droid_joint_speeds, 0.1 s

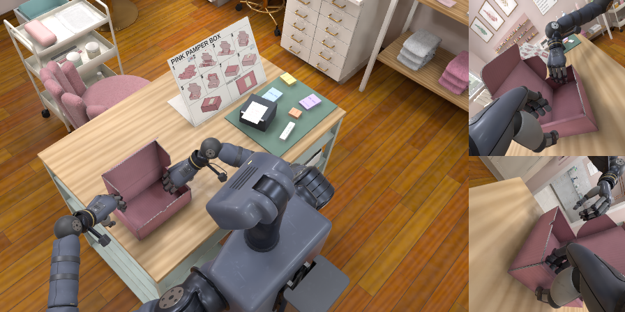R joints 23 32 -30 103 64 -65 -61, 516 -120 885, 34 6 -94, 6 99 9, 36, tips 15 21 125, 21 72 126, 4 72 126, -13 73 122, -27 74 109. L joints 47 47 -50 99 95 -56 -42, 525 122 975, 7 -25 -97, -26 93 -26, 36, tips 15 -21 124, 22 -73 125, 4 -73 125, -13 -73 121, -27 -75 109. Torso joints 752. Base. Camera -181 371 2233, 39 -44 -81, -72 -69 3

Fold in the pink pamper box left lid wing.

[0.00, 0.00, 0.00, 0.00, 0.00, 0.00, 0.00, 0.62, 0.000, 0.000, 0.000, 0.000, 0.000, 0.000, 0.000, 0.000, 0.000, 0.000, 0.000, 0.000, 0.000, 0.000, 0.000, 0.06, -0.04, -0.11, 0.10, -0.18, -0.15, -0.44, 0.62, 0.000, 0.000, 0.000, 0.000, 0.000, 0.000, 0.000, 0.000, 0.000, 0.000, 0.000, 0.000, 0.000, 0.000, 0.000, 0.000, 0.000, 0.000, 0.00]
